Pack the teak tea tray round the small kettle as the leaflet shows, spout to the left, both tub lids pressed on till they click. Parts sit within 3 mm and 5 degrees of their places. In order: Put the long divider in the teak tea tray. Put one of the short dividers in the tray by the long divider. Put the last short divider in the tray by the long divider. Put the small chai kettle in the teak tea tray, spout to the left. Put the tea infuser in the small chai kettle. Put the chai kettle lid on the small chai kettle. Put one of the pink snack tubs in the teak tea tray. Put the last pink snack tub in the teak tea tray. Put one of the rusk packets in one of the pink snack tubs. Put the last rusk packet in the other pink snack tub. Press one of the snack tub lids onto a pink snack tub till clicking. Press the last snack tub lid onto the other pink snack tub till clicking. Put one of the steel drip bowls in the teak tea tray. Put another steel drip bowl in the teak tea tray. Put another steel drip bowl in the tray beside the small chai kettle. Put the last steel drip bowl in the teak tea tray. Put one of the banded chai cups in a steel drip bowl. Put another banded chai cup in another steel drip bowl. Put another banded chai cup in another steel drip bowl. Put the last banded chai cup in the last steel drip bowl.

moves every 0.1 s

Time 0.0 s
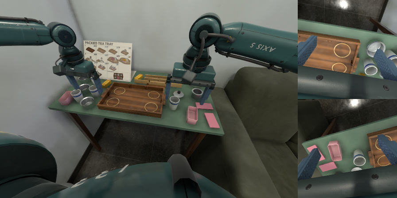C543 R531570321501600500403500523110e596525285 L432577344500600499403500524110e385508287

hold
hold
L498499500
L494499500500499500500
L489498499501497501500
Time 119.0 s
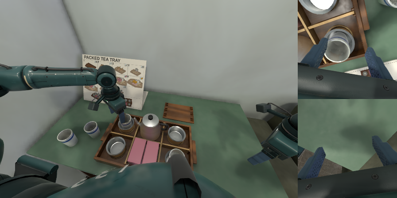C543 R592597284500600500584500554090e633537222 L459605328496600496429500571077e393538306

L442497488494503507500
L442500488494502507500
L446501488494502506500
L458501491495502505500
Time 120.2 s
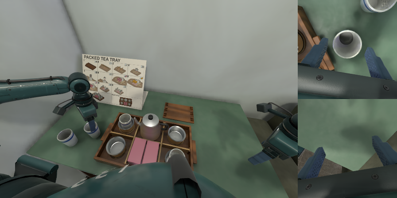C543 R592597284500600500584500554090e633537222 L429612320485598485432501573072e377540287

L498524498
L500514500
L500505500500500500483
hold
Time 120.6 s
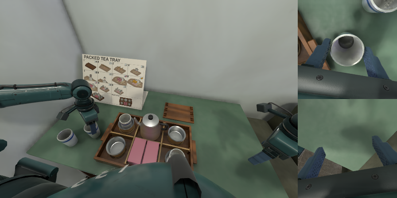C543 R592597284500600500584500554090e633537222 L429617320485598485432501573059e378541287

hold
hold
L501498500
L501491500
L502481499
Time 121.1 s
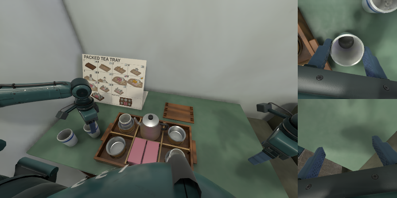C543 R592597284500600500584500554090e633537222 L429614320485598485432501573058e378541287

L509466495
L520456488500499500500e503489503
L535460480500498500500e508487514
L545471473500498500500e518488526
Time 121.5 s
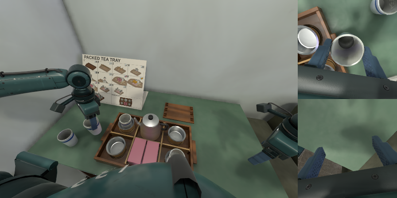C543 R592597284500600500584500554090e633537222 L439599314485598486431500572058e379537289

R500500500 L550480470500498500500e525488533
L550486470500497500500
L544504473499497500500
L535520479
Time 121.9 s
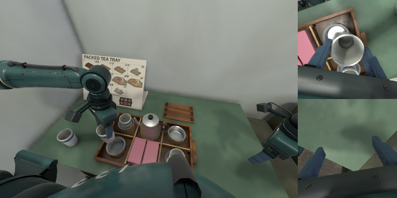C543 R592597284500600500584500554090e633537222 L458596303485598485428499570058e390533303

L521528487499499499500
L509525495
L502515499
L500506500
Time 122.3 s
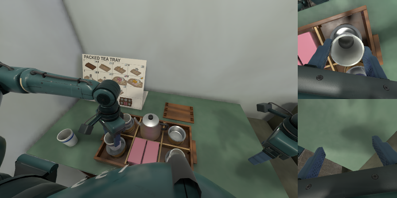C543 R592597284500600500584500554090e633537222 L462604300486598485428500569058e396537308

hold
hold
L500508500
L500517500
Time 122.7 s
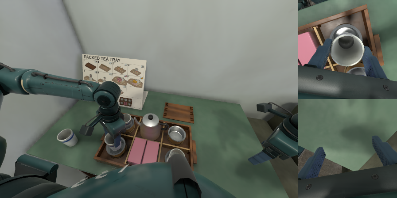C543 R592597284500600500584500554090e633537222 L462607300486598485428500569058e396538308

L500519499
L500515500500501500500
L500511500
L500507500
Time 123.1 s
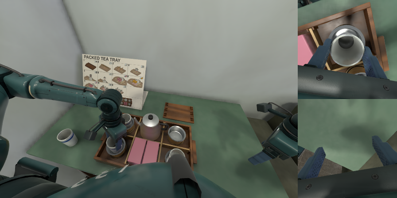C543 R592597284500600500584500554090e633537222 L462613300485598485429500570058e397541309

L500504500
L500501500500500500510
hold
hold
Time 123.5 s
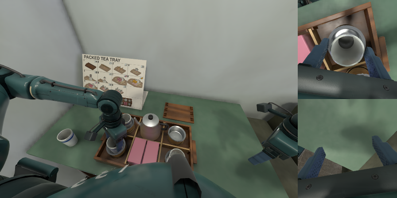C543 R592597284500600500584500554090e633537222 L462613300485598485429500570068e397542309

hold
L500498500
L500489500
L497479501
L483476504502502499500
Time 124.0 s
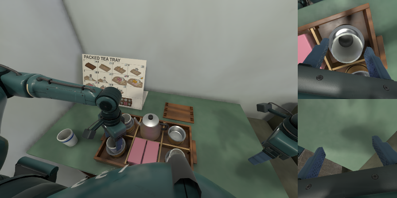C543 R592597284500600500584500554090e633537222 L461609300486598485429500570068e396540308

L467480508503505497509
L453489512503507496500
L447497514503508496500
L445501511503509497500
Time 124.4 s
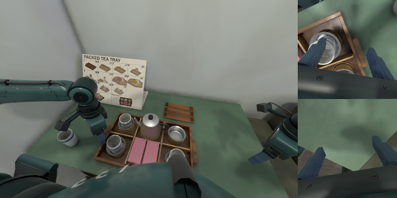C543 R592597284500600500584500554090e633537222 L445604305490599490435501576077e379539289

L444501507504509497500
L444501505504509496500
L444501505503509496500
Re501500500 L447501506503508496500e491508444
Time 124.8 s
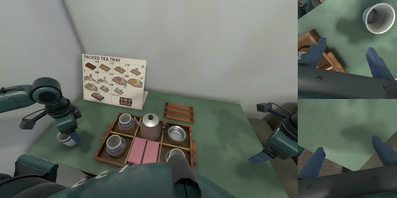C543 R592597284500600500584500554090e633537222 L422604308495600496445501584077e368541260

L453501507503508497500e496508454
L464500506502506497500e499508469
L475500504501504498500e500502482
L487501502e500501492
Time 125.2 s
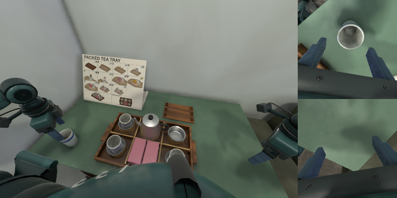C543 R592597284500600500584500554090e633536222 L406605310500600499453501588077e367544246

hold
hold
hold
L500514500500501500494
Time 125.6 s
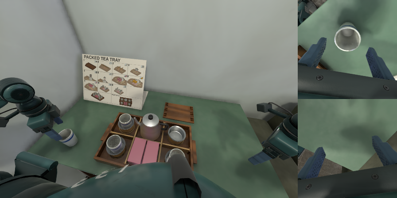C543 R592597284500600500584500554090e633536222 L405604310500600499453501588077e367544245

L500528500
L500531500
L501523500
L500513500
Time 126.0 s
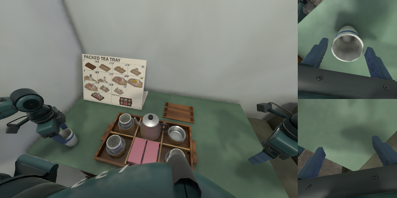C543 R592597284500600500584500554090e633536222 L405615310500600499454501589071e367543248

L500505500500500500483
hold
hold
hold
L500498500
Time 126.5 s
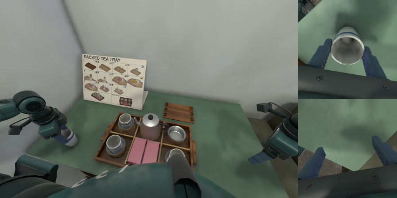C543 R592597284500600500584500554090e633536222 L405617310500600499454501589058e367542248

L500490500
L503481500
L520472501500499500500
L540466502
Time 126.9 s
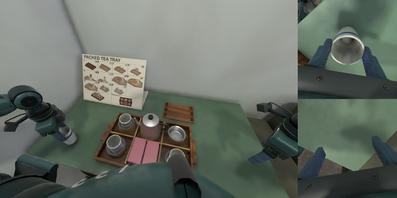C543 R592597284500600500584500554090e634536222 L408610310500600499453501588058e367542249

L554466502
L559469502500499500500
L561471502
L561471503
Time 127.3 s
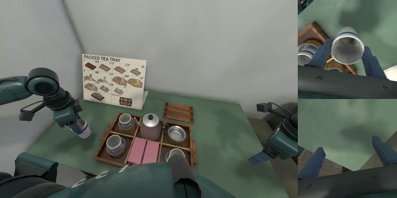C543 R592597284500600500584500554090e633536222 L431596311499600499452500588058e370540268

L561472503e527481565
L562473503500499499500e534476564
L563476503e544474562
L564479502500499500500e550475558
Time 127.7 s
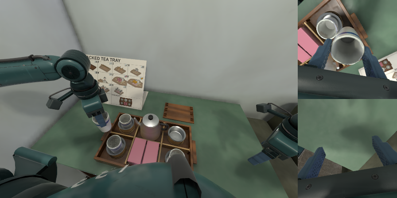C543 R592597284500600500584500554090e633536222 L457585312499600499452500587058e384532296

L564480503500499500500e556475551
L565481503500499499500e560477543
L565481503500499499500
L565481503500499499500
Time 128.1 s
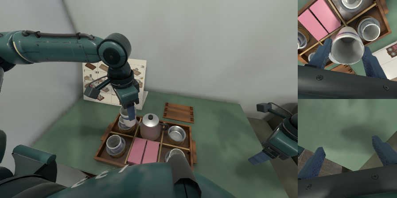C543 R592597284500600500584500554090e633536222 L483577313499600499450500587058e409522314

L565487503
L566495503e566489516
L566506503500499500500
L564514504
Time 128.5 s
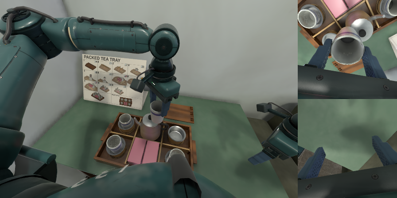C543 R592597284500600500584500554090e633536222 L511575314499600499449500586058e436517322

L557528503500499499500
L546540503
L530552503
L517557503e520527502
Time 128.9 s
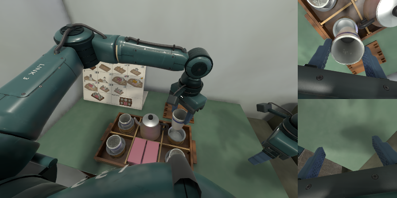C543 R592597284500600500584500554090e633536222 L530590315499600499448500586058e456526324

L507549503
L503535502
L501518501
hold
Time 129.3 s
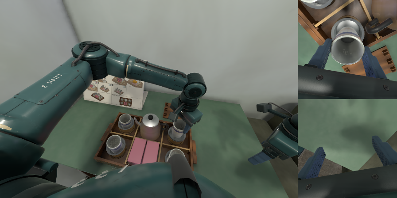C543 R592597284500600500584500554090e633536222 L533605315499600499448500586058e460533324

hold
hold
hold
L500509500
L500517500
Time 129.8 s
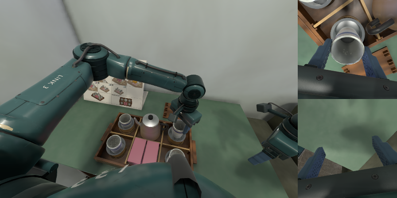C543 R592597284500600500584500554090e633536222 L533608315499600499449500586058e460534324

L500519500
L500515500
L500511500
L500508499
